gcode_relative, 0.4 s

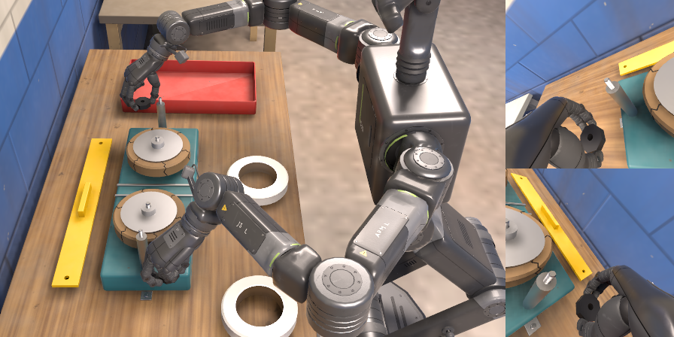R 629 -288 915, 0 0 -100, 90 44 0, 34, tips 14 23 124, 24 72 125, 7 73 125, -11 43 56, -22 42 51. L 512 283 914, 0 0 -100, -89 -45 0, 35, tips 15 -23 124, 24 -72 126, 6 -72 124, -10 -43 56, -22 -42 50. Base. Camera 396 987 1851, -4 -73 -68, -100 2 4

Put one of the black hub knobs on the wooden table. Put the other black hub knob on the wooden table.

T1 G91 G1 X7.2 Y-23.1 Z-66.3 A0.1 B0.0 C-4.0 S19.3
T2 G91 G1 X-7.6 Y21.3 Z-67.5 A0.1 B-0.3 C-4.6 S19.6
T2 M100 (thumb) 0.3 -2.9 -1.4
T2 M100 (middle) 0.1 1.3 -0.8
